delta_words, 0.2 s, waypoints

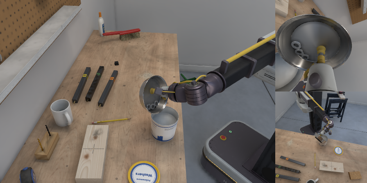R 58 561 683, -71 41 57, -10 -86 49, 0. Camera 746, 0 64 77, 100 0 0

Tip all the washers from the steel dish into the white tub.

R right 10 up 5 near 8 tipaway 7 tipleft 8
